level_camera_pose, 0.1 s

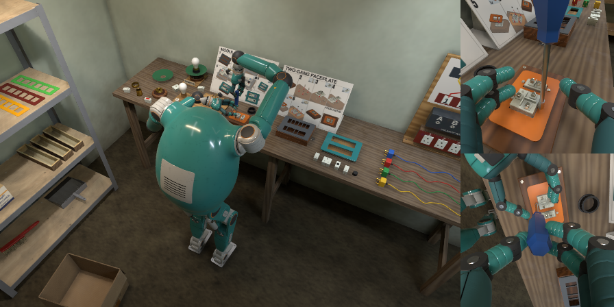R 35 1130 1510, -2 100 2, 63 0 78, 12, tips 0 -15 145, 12 17 146, -12 12 146. L 24 1257 1521, 94 33 -11, -12 1 -99, 50, tips 0 34 145, 12 -33 147, -12 -33 147. Base. Camera 2171, 0 73 68, 100 0 0
R509782627498600502563500578012t500500500i500500500m500500500 L506814630594533489488501401050t500500500i500500500m500500500 B500500500

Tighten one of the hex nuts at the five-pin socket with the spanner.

R509782627498600502592500539000t500517492i500483493m500489495 L506814630594533489488501401051t500501500
